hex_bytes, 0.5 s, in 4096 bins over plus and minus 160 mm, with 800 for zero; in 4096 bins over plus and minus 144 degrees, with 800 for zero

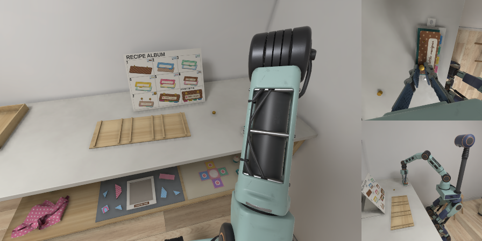R 356 531 565, 0 100 0, 55 1 -84, 17. Base. Camera 579, 0 68 74, 100 0 0

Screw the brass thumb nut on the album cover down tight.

80B805802800800B8BEEA800800800
